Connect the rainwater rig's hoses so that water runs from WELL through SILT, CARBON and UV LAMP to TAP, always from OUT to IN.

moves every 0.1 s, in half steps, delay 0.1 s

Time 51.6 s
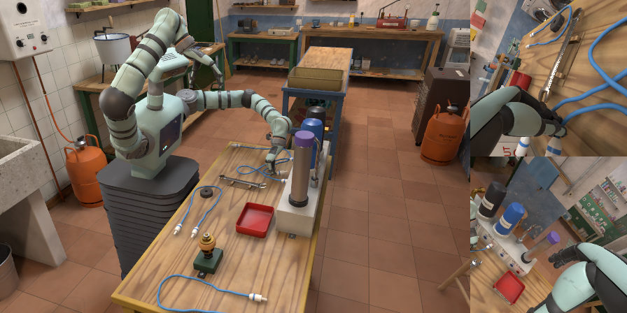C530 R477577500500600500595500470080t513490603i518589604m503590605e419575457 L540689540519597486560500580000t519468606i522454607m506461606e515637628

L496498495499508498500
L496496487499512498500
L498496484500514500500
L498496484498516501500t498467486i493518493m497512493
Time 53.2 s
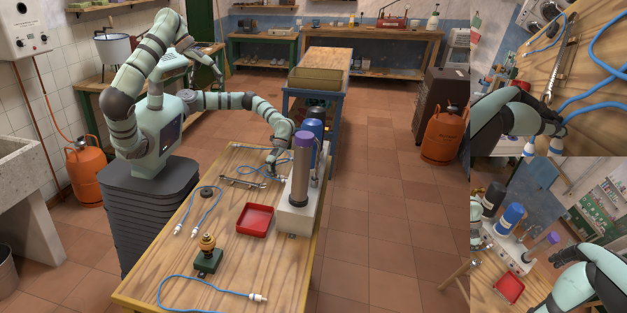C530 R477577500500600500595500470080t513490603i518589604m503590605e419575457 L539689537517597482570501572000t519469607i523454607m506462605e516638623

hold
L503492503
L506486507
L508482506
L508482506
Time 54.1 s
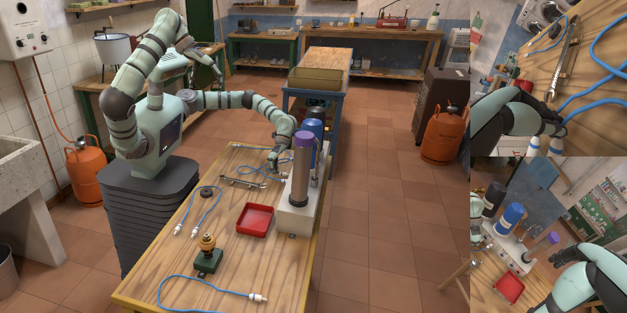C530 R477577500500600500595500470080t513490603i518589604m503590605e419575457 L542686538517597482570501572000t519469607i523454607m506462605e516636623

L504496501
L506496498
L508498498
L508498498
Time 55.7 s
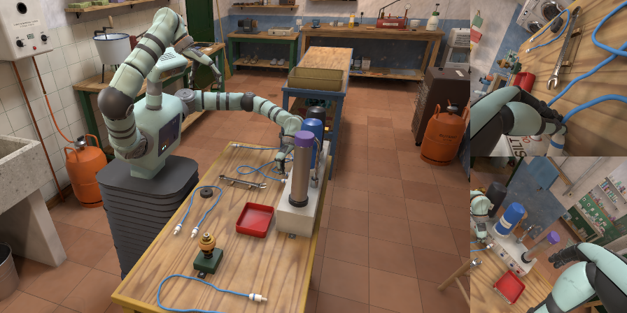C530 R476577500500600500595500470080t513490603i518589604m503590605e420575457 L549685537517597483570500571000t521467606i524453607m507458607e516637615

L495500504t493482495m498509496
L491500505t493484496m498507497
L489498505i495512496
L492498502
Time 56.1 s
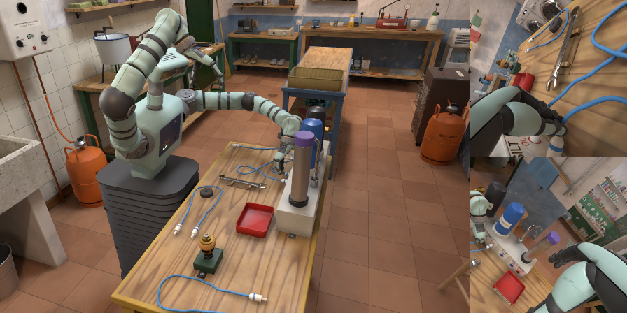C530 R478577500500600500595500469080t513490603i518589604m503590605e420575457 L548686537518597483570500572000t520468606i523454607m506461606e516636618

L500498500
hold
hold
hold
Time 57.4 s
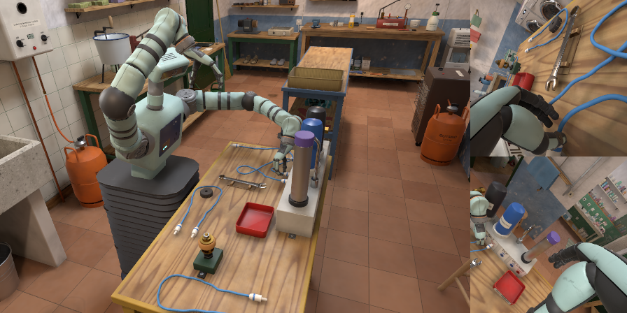C530 R477577500500600500595500470080t513490603i518589604m503590605e419575457 L548686537518597483570500572021t513477605i520443606m506444605e516636618

Lt500499501
hold
L497494503t501499500
L493476504
L488456508500502500500
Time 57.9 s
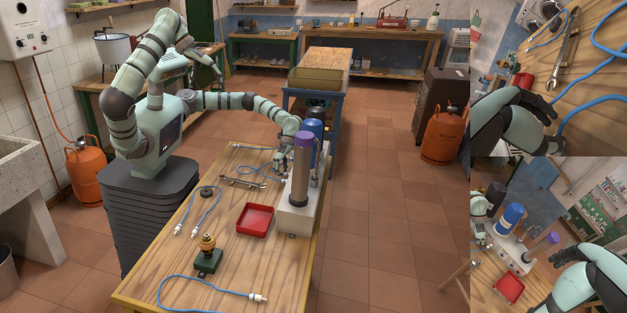C530 R477577500500600500595500470080t513490603i518589604m503590605e419575457 L548685537518597483570500572022t512478604i520443605m505443605e516635618

L483450519500516500500
L479458529501530502500
L480470533501536502500
L479480535502538501500
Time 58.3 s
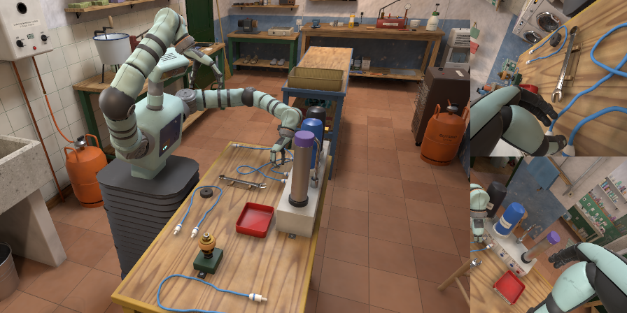C530 R477577500500600500595500470080t513490603i518589604m503590605e419575457 L545677540516597481578500563022t513478604i520443605m505443605e516631620

L479486537502538501500
L480490539502538501500
L480492539502538501500
L480492539502538501500
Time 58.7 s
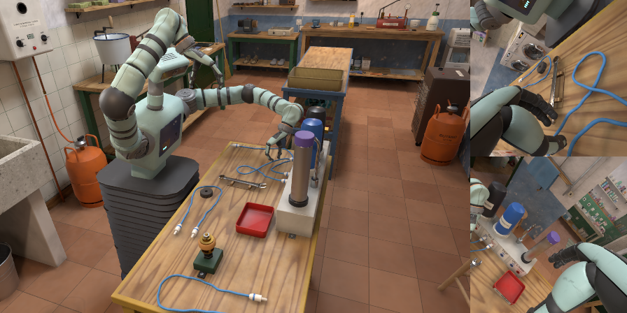C530 R477577500500600500595500470080t513490603i518589604m503590605e419575457 L540674548509597479592500539022t513478604i520443605m505443605e516628622

L480494539502538501500
L480496539502538501500
L480496539502538499500
L480496539504538499500
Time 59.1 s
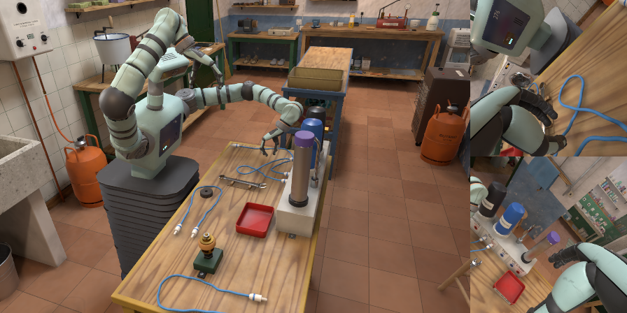C530 R477577500500600500595500470080t513490603i518589604m503590605e419575457 L536673556502598478599500510022t513478604i520443605m505443605e515625623

L480496539504538499500
L482496538502538499500
L482496540502538501500
L482496538504538501500
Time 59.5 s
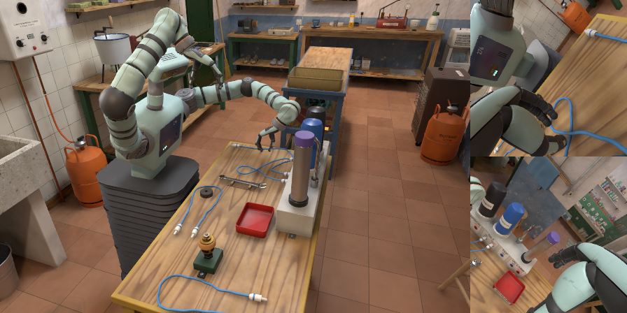C530 R477577500500600500595500470080t513490603i518589604m503590605e419575457 L532673565497598480598499481022t513478604i520443605m505443605e514621625

L480498539502538499500
L480498539502538499500
L480496539502538499500
L482496538502538499500
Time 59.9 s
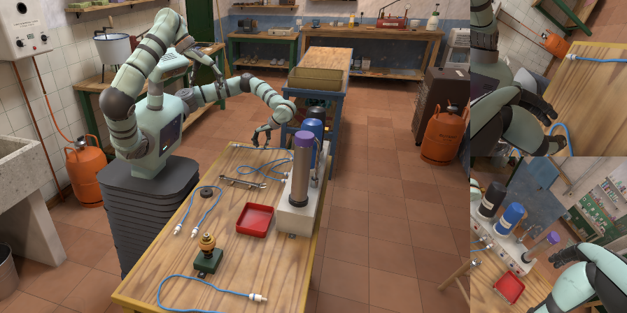C530 R477577500500600500595500470080t513490603i518589604m503590605e419575457 L527673574491598483587500451022t513478604i520443605m505443605e513615628

L482498538504538499500
L480498539503538497500
L482498538501538498500
L482498538502538499500
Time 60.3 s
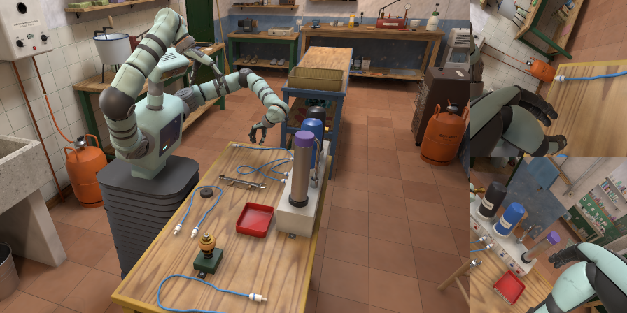C530 R477577500500600500595500470080t513490603i518589604m503590605e419575457 L523673583488599488569500428022t513478604i520443605m505443605e511610631

L480498539502538499500
L480498539501536498500
L482500538501536498500
L481502536502538499500
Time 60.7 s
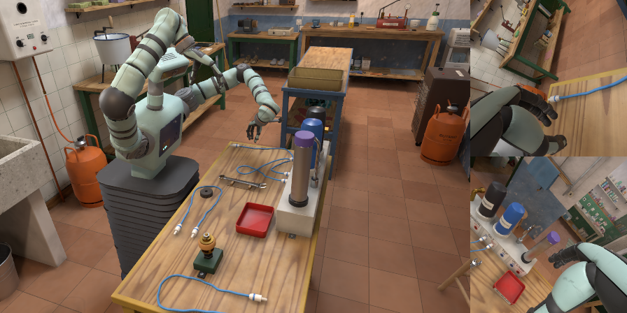C530 R477577500500600500595500470080t513490603i518589604m503590605e419575457 L519673591486599493546500411022t513478604i520443605m505443605e508605636

L479502537502538499500
L482502538499538498500
L482504538499538498500
L479504537501538498500
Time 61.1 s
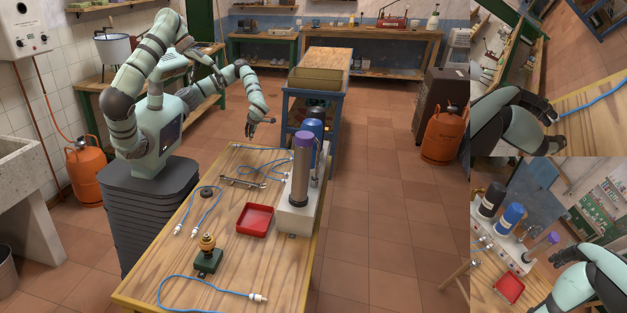C530 R477577500500600500595500470080t513490603i518589604m503590605e419575457 L515674600486599497518499402022t513478604i520443605m505443605e504602642

L479506537501536498500
L481508536499536498500
L481510536500538500500
L481512536502536499500
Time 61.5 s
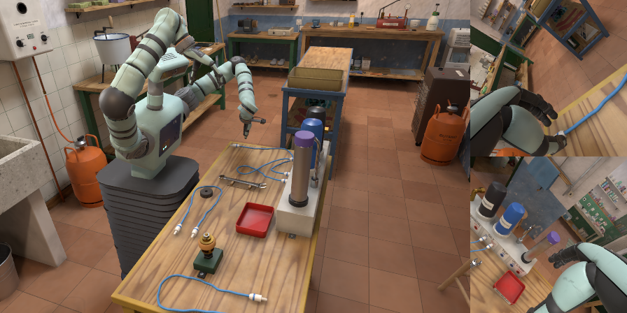C530 R477577500500600500595500470080t513490603i518589604m503590605e419575457 L511676607487599500493499400022t513478604i520443605m505443605e501601647

L483512534501522498500
L486510531499510498500
L491506519
L495500505
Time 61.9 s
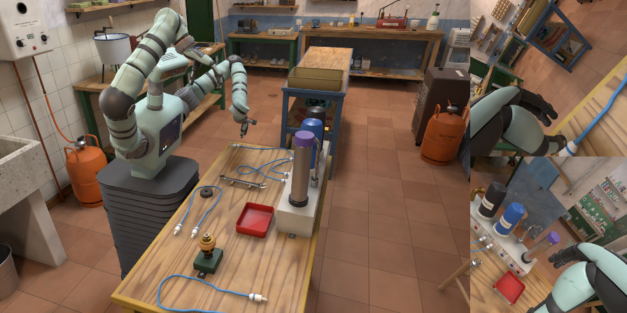C530 R477577500500600500595500470080t513490603i518589604m503590605e419575457 L507680615489599503474500403022t513478604i520443605m505443605e497601654

hold
hold
hold
L498516499
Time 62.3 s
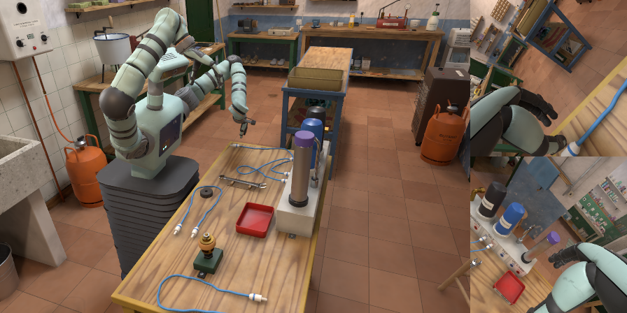C530 R477577500500600500595500470080t513490603i518589604m503590605e419575457 L507680615488599503474500403022t513478604i520443605m505443605e497601654

L496538495
L496554493
L498562494
L499548498
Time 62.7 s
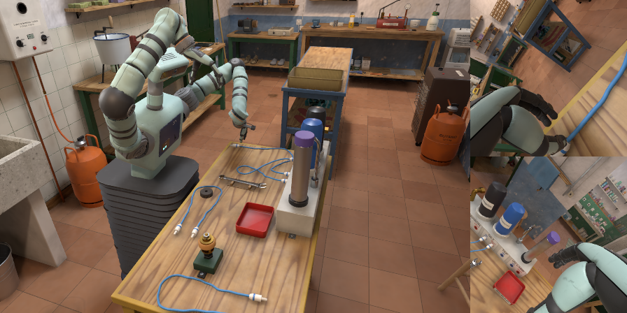C530 R477577500500600500595500470080t513490603i518589604m503590605e419575457 L507689614488599503475500403022t513478604i520443605m505443605e503608650

L498528499
L496510501
L496500501
hold
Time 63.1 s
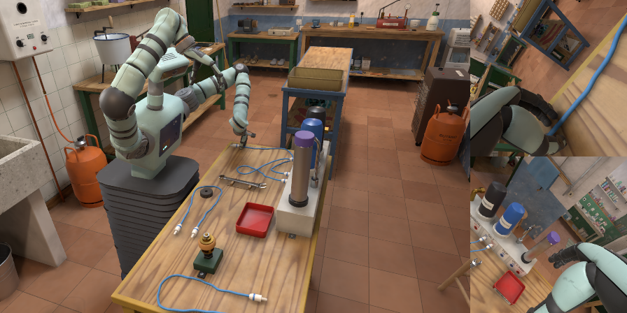C530 R477577500500600500595500470080t513490603i518589604m503590605e419575457 L507695613488599503475500403022t513478604i520443605m505443605e504610649

Lt500498500i500501500m500503500
Lt500496500i500503500m500505500
hold
Lt500496500i500504500m500505500
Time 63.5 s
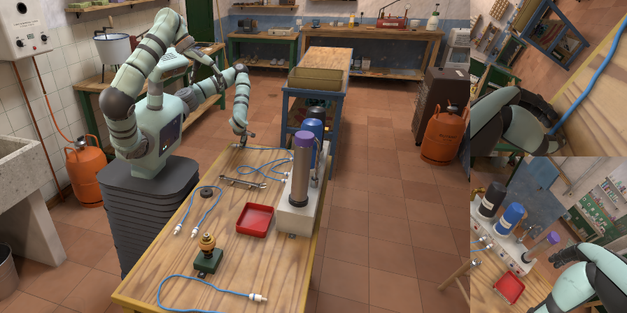C530 R477577500500600500595500470080t513490603i518589604m503590605e419575457 L507695613489599503475500403018t513476604i520444605m505447605e504610649

Lt500497500i500504500m500505500
Lt500497500i500504500m500505500
Lt500497500i500504500m500505500
Lt500497500i500505500m500505500
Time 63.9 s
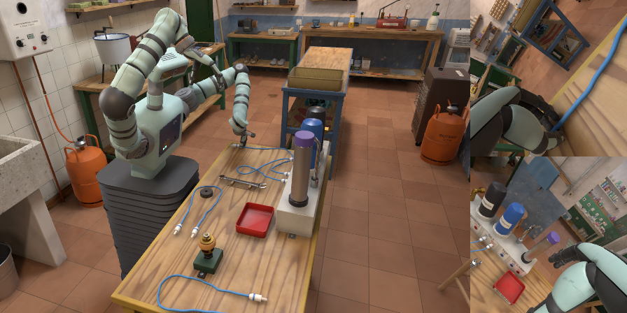C530 R477577500500600500595500470080t513490603i518589604m503590605e419575457 L507695613489599503475500403010t513472604i520447605m505453605e504610649

Lt500497500i500505500m500505500
Lt500496500i500506500m500506500
Lt500495500i499506500m500506500
Lt500494500i499506500m500507499
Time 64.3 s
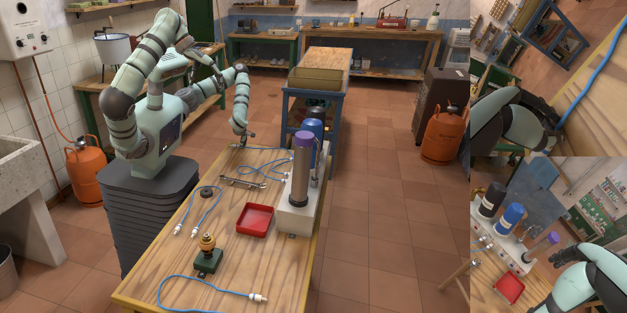C530 R477577500500600500595500470080t513490603i518589604m503590605e419575457 L507695613489599503475500403005t513472605i521451606m505457607e504610649

Li499507499m500502498
Lt500497499i500508499
Li500508498m500502498
Lt500496499
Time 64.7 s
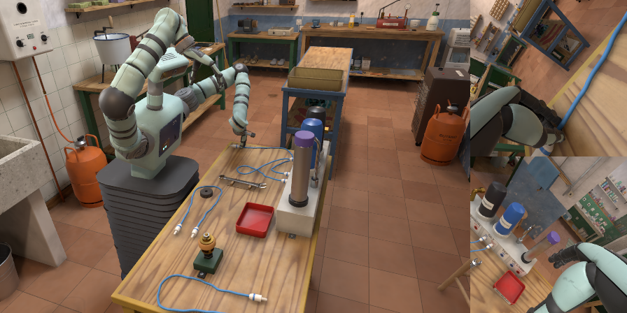C530 R477577500500600500595500470080t513490603i518589604m503590605e419575457 L507695613489599503475500403004t513472606i521456606m506456606e504610649

Lt501478492i497509496m499510495
Lt504464483i494515493m497516490
Lt506455472i492520489m496521485
hold
